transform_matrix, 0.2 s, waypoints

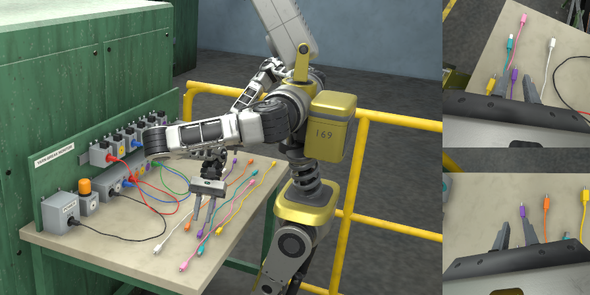R 365 -327 69, 18 -56 -81, -95 -31 0, 28. L 250 182 57, -9 58 -81, 99 15 0, 29. Base. Camera -263 1305 809, 35 -85 -38, -91 -40 6
right matrix: 0.257 -0.949 0.183 0.365 -0.767 -0.315 -0.559 -0.327 0.588 0.003 -0.809 0.069; gripper: 0.028
left matrix: -0.126 0.988 -0.091 0.250 0.797 0.155 0.584 0.182 0.591 0.001 -0.807 0.057; gripper: 0.029
base: 0.000 0.000 0.000

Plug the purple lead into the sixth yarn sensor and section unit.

right matrix: 0.186 -0.974 0.131 0.358 -0.788 -0.227 -0.573 -0.352 0.587 0.003 -0.809 0.058
left matrix: -0.125 0.988 -0.090 0.250 0.798 0.154 0.583 0.182 0.590 0.001 -0.807 0.057
